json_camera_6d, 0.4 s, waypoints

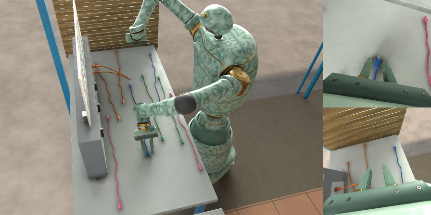R -162 -386 1660, -18 8 98, 97 -15 19, 31. L -65 223 1379, 14 98 12, -97 17 -20, 30. Base. Camera 1157, 3 -70 -71
{"right": {"position": [-0.162, -0.386, 1.660], "rotation": [-0.163, -0.985, 0.050, 0.971, -0.151, 0.186], "gripper": 0.031}, "left": {"position": [-0.065, 0.223, 1.379], "rotation": [0.214, 0.087, -0.973, -0.966, 0.165, -0.197], "gripper": 0.030}, "base": [0.000, 0.000, 0.000]}

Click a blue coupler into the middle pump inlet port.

{"right": {"position": [-0.162, -0.385, 1.660], "rotation": [-0.163, -0.985, 0.050, 0.971, -0.152, 0.186], "gripper": 0.031}, "left": {"position": [-0.065, 0.223, 1.378], "rotation": [0.214, 0.088, -0.973, -0.966, 0.165, -0.197], "gripper": 0.000}, "base": [0.000, 0.000, 0.000]}
